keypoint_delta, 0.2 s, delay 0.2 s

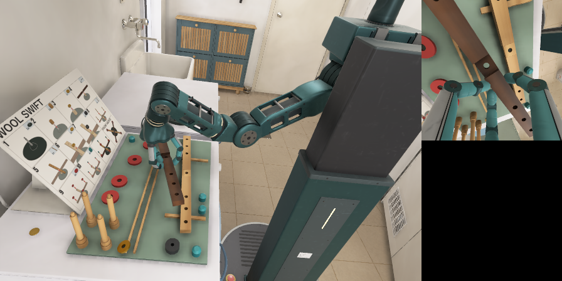R -89 520 575, 17 98 -8, 68 -18 -71, 23, tips 0 -12 145, 30 17 153, -11 6 146. Base. Camera 621, 7 58 81, 99 -12 0

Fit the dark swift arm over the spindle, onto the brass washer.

R513451540494499484482506518t500512492i457475470m521488483 B500500500
